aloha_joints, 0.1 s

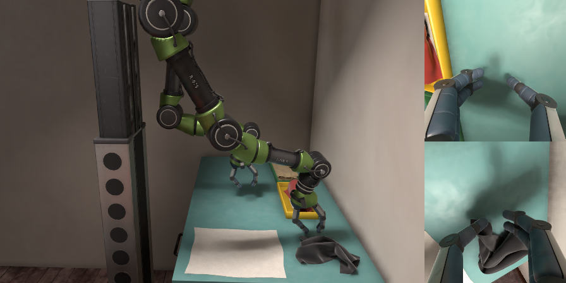R joints -14 22 52 10 -94 25, 561 -100 840, 30 -6 -95, 93 -20 31, 25, tips 0 -21 146, 12 21 146, -12 21 147. L joints 0 -15 99 0 -111 0, 344 222 864, 24 0 -97, -97 0 -24, 39, tips 0 29 145, 12 -27 147, -12 -28 147. Torso joints 799. Base. Camera 275 -1239 1491, -5 96 -28, 100 5 -1
[0.002, -0.260, 1.736, -0.001, -1.930, -0.004, 0.31, 0.000, 0.029, 0.145, 0.012, -0.027, 0.147, -0.012, -0.028, 0.147, -0.245, 0.379, 0.911, 0.171, -1.634, 0.432, 0.20, 0.000, -0.021, 0.146, 0.012, 0.021, 0.146, -0.012, 0.021, 0.147, 0.799, 0.000, 0.000, 0.000]

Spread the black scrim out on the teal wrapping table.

[0.002, -0.260, 1.736, -0.001, -1.930, -0.004, 0.31, 0.000, 0.028, 0.145, 0.012, -0.028, 0.146, -0.012, -0.027, 0.147, -0.237, 0.396, 0.878, 0.205, -1.641, 0.491, 0.14, 0.000, -0.019, 0.146, 0.012, 0.020, 0.146, -0.012, 0.019, 0.147, 0.799, 0.000, 0.000, 0.000]
